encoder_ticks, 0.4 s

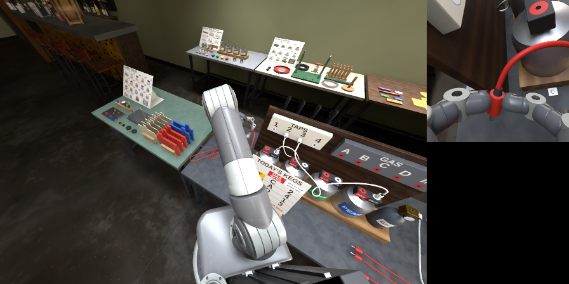R joints -10 53 -20 83 -59 84 -131, 601 -231 986, -33 -72 -61, -62 66 -44, 10, tips 0 -19 157, 30 100 174, 0 14 159, -30 94 177. Torso joints 804. Base. Camera 15 142 1669, 62 -12 -77, -19 -98 0
1930,2651,1823,2998,1377,3001,556,10,0,-19,157,30,100,174,0,14,159,-30,94,177,804,0,0,2048

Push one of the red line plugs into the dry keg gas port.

1854,2599,1768,3142,1243,3053,385,0,0,-5,149,30,101,174,0,-8,146,-30,94,177,804,0,0,2048
